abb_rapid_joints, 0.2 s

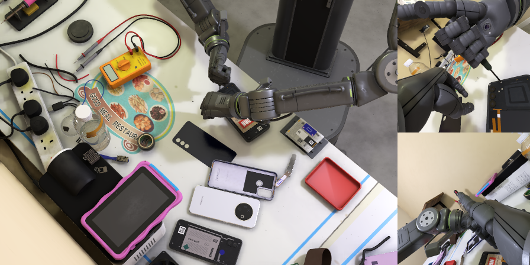R joints -5 50 -48 115 69 34 48, 401 -102 131, 37 92 9, 91 -38 13, 0, tips 58 78 67, 19 36 50, 4 35 43, -10 34 39, -23 31 42. L joints 59 10 -88 75 91 -36 -40, 457 -151 38, 0 -21 -98, 0 98 -21, 6, tips 13 -26 105, 13 -53 105, 5 -37 62, -8 -34 55, -18 -33 50. Torso joints 717. Base. Camera 1045 67 1380, -36 -16 -92, -34 94 -3
T_ROB_R: MoveAbsJ [-5.0,50.0,-47.8,115.0,68.8,33.6,47.9], vmax, fine, tool0;
T_ROB_R: g_MoveTo 0.0;
T_ROB_R: Set_thumb [58.2,78.0,67.2];
T_ROB_R: Set_index [18.7,36.2,49.6];
T_ROB_R: Set_middle [4.3,34.9,43.2];
T_ROB_R: Set_ring [-10.2,34.5,39.1];
T_ROB_R: Set_little [-23.3,31.3,42.4];
T_ROB_L: MoveAbsJ [59.4,9.6,-88.5,74.6,91.0,-35.7,-40.0], vmax, fine, tool0;
T_ROB_L: g_MoveTo 5.8;
T_ROB_L: Set_thumb [12.9,-26.3,104.7];
T_ROB_L: Set_index [12.9,-52.6,105.4];
T_ROB_L: Set_middle [5.2,-36.8,62.2];
T_ROB_L: Set_ring [-8.1,-34.2,55.1];
T_ROB_L: Set_little [-17.9,-32.9,50.0];
Set_torso [717.0];
Set_base [0.0,0.0,0.0];

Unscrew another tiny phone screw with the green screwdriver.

T_ROB_R: MoveAbsJ [5.9,57.1,-58.5,111.6,53.8,34.7,70.0], vmax, fine, tool0;
T_ROB_R: Set_thumb [54.1,80.6,67.1];
T_ROB_R: Set_index [18.8,38.0,47.3];
T_ROB_R: Set_middle [4.0,37.5,44.3];
T_ROB_R: Set_ring [-10.7,36.6,39.1];
T_ROB_R: Set_little [-23.5,32.5,41.5];
T_ROB_L: MoveAbsJ [59.5,9.5,-88.5,74.6,91.1,-35.8,-40.0], vmax, fine, tool0;
T_ROB_L: g_MoveTo 6.1;
T_ROB_L: Set_thumb [12.9,-26.1,104.7];
T_ROB_L: Set_index [12.8,-52.5,105.4];
T_ROB_L: Set_middle [5.2,-36.8,62.3];
T_ROB_L: Set_ring [-8.1,-34.2,55.2];
T_ROB_L: Set_little [-17.7,-32.9,50.0];
Set_base [0.0,-0.2,0.0];
